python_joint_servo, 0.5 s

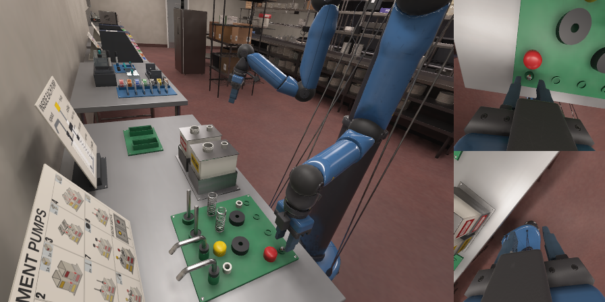R joints 23 -8 128 0 -111 -3, 373 -340 224, 15 -6 -99, -35 -94 1, 54. L joints 33 -11 99 0 -88 -15, 317 370 47, 0 0 -100, 31 -95 0, 34. Torso joints 845. Base. Camera 591 757 589, -17 -84 -52, -99 14 9
right.servo_j([0.403, -0.133, 2.231, 0.002, -1.934, -0.049])
right.gripper.move(0.054)
left.servo_j([0.578, -0.192, 1.729, 0.000, -1.538, -0.265])
left.gripper.move(0.034)
torso.move(0.845)
base.move(0.000, 0.000, 0.000)

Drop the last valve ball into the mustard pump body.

left.servo_j([0.579, -0.176, 1.622, 0.000, -1.447, -0.266])
base.move(0.000, 0.000, -0.001)
